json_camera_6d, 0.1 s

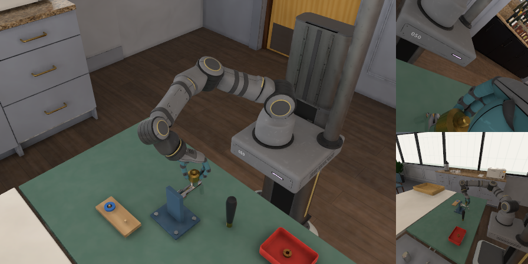R -10 125 1046, 0 77 64, 99 -8 11, 27, tips 12 17 105, 19 58 105, 5 56 105. Base. Camera 899, 0 -77 -64
{"arm": {"position": [-0.010, 0.125, 1.046], "rotation": [-0.135, -0.631, 0.764, 0.991, -0.085, 0.105], "gripper": 0.027, "thumb": [0.012, 0.017, 0.105], "index": [0.019, 0.058, 0.105], "middle": [0.005, 0.056, 0.105]}, "base": [0.000, 0.000, 0.000]}

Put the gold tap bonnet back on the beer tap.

{"arm": {"position": [-0.010, 0.129, 1.050], "rotation": [-0.135, -0.630, 0.764, 0.991, -0.085, 0.106], "gripper": 0.012, "thumb": [0.013, 0.039, 0.099], "index": [0.018, 0.047, 0.102], "middle": [0.005, 0.046, 0.102]}, "base": [0.000, 0.000, 0.000]}
